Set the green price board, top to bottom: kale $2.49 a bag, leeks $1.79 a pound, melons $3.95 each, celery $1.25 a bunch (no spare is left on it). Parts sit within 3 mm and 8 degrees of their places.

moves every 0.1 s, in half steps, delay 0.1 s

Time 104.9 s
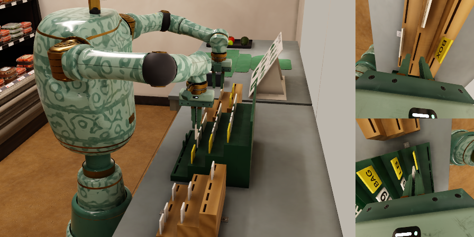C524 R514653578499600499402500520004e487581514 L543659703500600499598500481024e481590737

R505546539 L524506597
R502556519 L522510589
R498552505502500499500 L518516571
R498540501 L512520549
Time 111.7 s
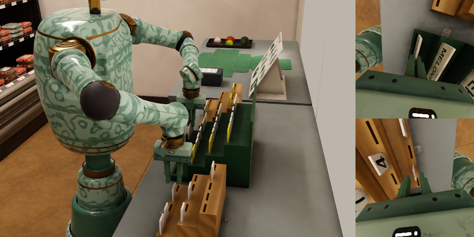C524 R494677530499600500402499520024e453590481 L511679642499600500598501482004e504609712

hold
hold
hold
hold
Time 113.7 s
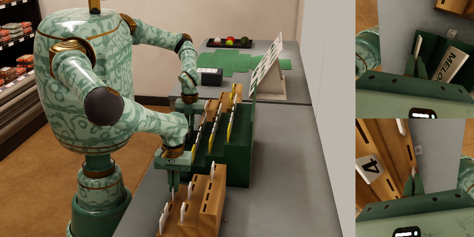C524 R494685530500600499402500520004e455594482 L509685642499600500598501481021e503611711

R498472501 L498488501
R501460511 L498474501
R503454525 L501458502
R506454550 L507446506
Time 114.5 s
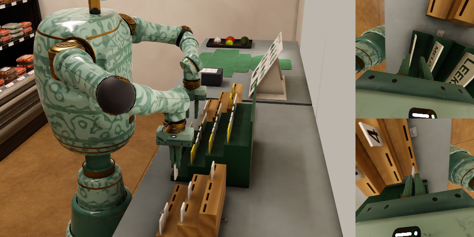C524 R496670545500600499402500520004e464588487 L512669644499600500598501481024e504603715

R512482596 L542454529
R510484597 L547462533
R510484597 L549468534
R513484598 L550474536
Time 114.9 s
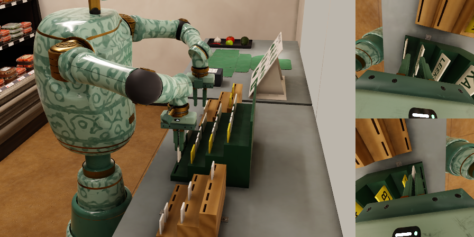C524 R499666566500600499402500520004e479588502 L521659650499600500598501481024e502596719

R513486598 L553478537502498499500
R510486597 L553482537
R512488596 L555482538
R512492596 L555484538499500498500
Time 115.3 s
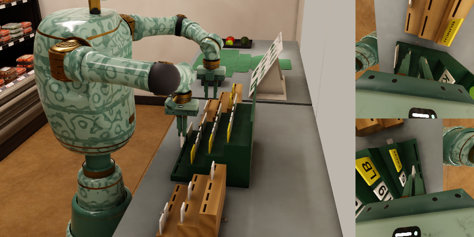C524 R502663587500600498402500520004e490589520 L533654658499600500598501481024e500592722

R510496597 L555486536
R511512594 L554490539
R511530585503500501500 L553494537
R507552552 L548502532
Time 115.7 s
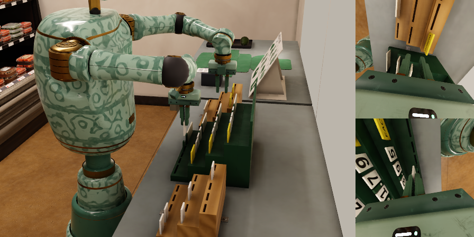C524 R505663608500600498402500520004e496591540 L545651666500600499598500481024e500590722

R502568519 L541508525
R501564502 L522512514
R499546498 L507514506
R499526498
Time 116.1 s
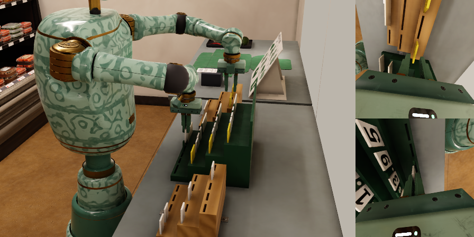C524 R506676615499600499402500520004e495599548 L554653672500600499598500482024e501590721

R499512498
R499504498
hold
hold
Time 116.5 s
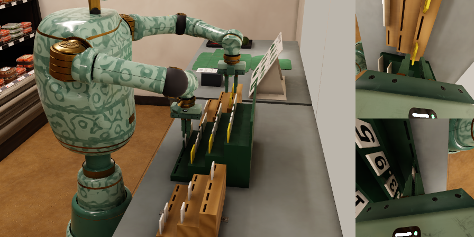C524 R506680615500600499402500520004e495602548 L554654672500600499598500481024e501591721

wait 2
R494502501
R490506502499500498500
R492510502
R498510501
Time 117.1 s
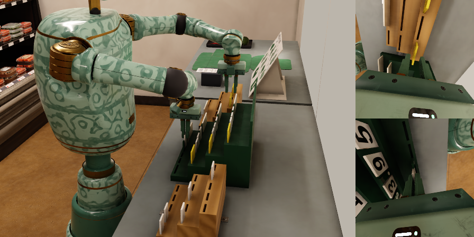C524 R505680615500600499402500520004e495602549 L554654672500600499598500481024e501591721

R500510500 L499500498
R500510500
R498512501
R498514501
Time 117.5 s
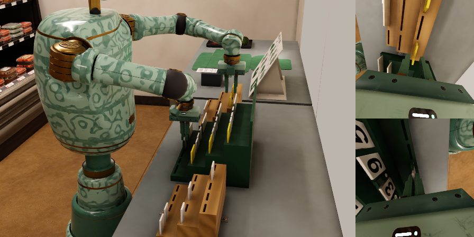C524 R505683616500600499402501520004e494604549 L554654672500600499598500482024e501591721

R499510498
R499506498
hold
hold
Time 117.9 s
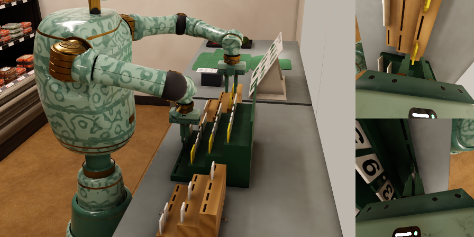C524 R505685615500600499402501520004e494605549 L554654672500600499598500482024e501591721

hold
hold
R500500500500500500520
hold
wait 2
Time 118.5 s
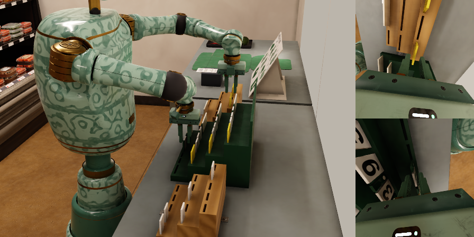C524 R505685615500600499402501520024e494605549 L554654672500600499598500482024e501591721

R498496501
R498492501
R499480498
R497466495
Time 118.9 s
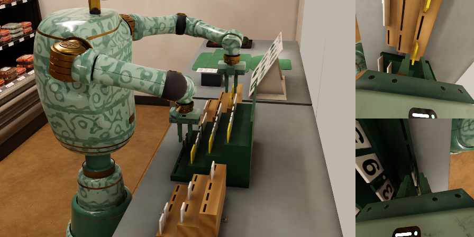C524 R505685616501600499402501520024e494605549 L554654672500600499598500482024e501591721

R495456480
R496452458
R493456433e497472428
R488468413
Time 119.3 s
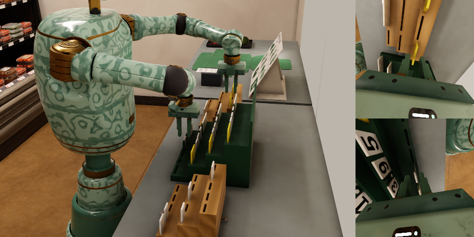C524 R504676611501600499402501520024e495598544 L554654672500600499598500482024e501591721

R486480400
R486488396
R484494397
R484498397
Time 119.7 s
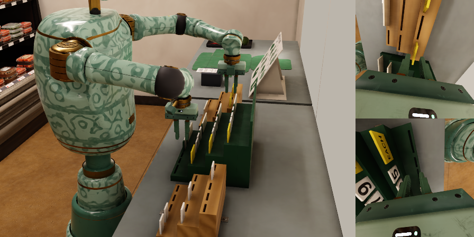C524 R502671591501600500402501520024e491594523 L554654672500600499598500482024e501591721

R486502396
R486502396
R484500397
R484500397
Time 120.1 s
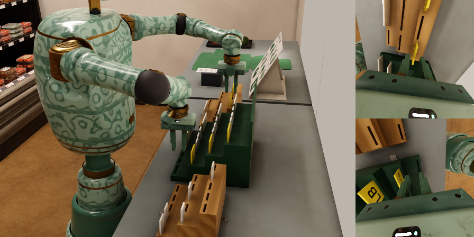C524 R498671569500600500402500520024e480590504 L554654672500600499598500482024e501591721

R486500396
R486502396
R484502397
R485500399
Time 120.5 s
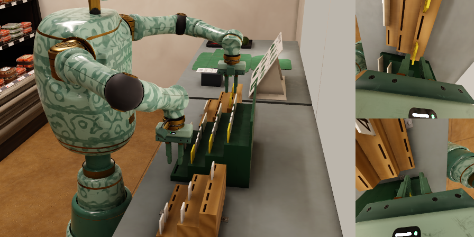C524 R495671546500600500402500520024e464587487 L554654672500600499598500482024e501591721

R485500399
R486502396
R485506399
R485508403
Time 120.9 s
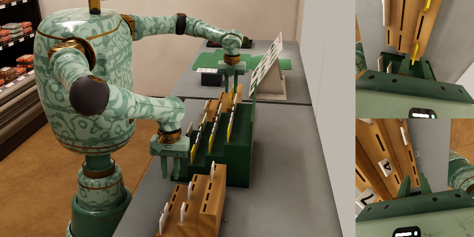C524 R492671524500600500402500520024e445586477 L554654672500600499598500482024e501591721

R488514417
R492520435
R495520461
R499518483
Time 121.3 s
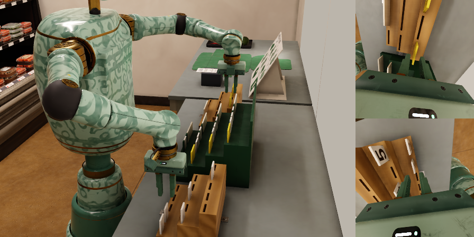C524 R489674506500600500402500520024e433587474 L554654672500600499598499482024e501591721

R498512496
hold
hold
hold
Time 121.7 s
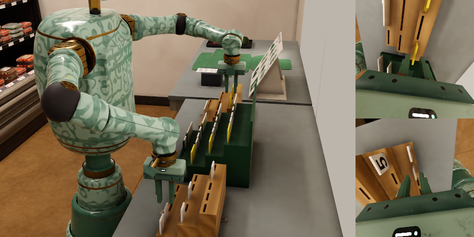C524 R489677504500600500402500520024e433588474 L554654672500600499598500482024e501591721

hold
R500500500
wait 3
R501514502
R501530502503500501500
R498536501e518508505
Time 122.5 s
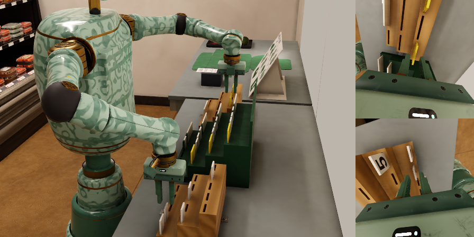C524 R489678504500600500402500520024e433588474 L554654672500600499598499481024e501591721

R498532501500500500500
R500520500
R500508500
hold
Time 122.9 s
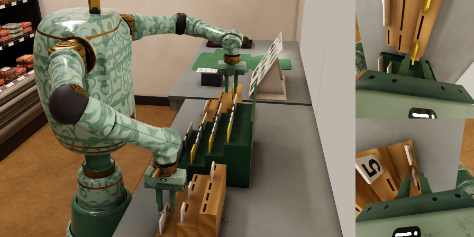C524 R489685504499600501402499520024e437590475 L554654672500600499598500482024e501591721

R498500501
R498500501500500500476
hold
hold
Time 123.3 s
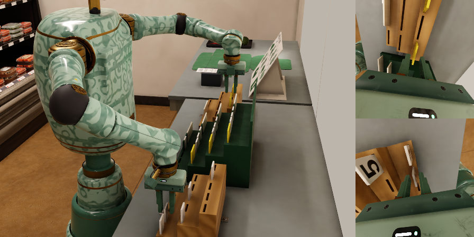C524 R489685504500600501402499520007e437590475 L554654672500600499598500482024e501591721

hold
R500498500
R500494500
R500490500
R499482498
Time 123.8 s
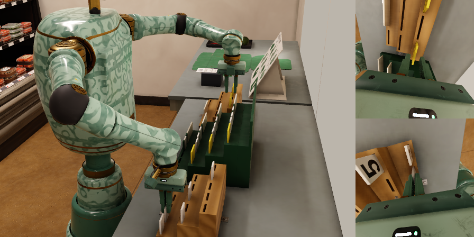C524 R489685504499600501402499520004e437590475 L554654672500600499598500482024e501591721

R498472501
R500462513
R502456528
R507462552
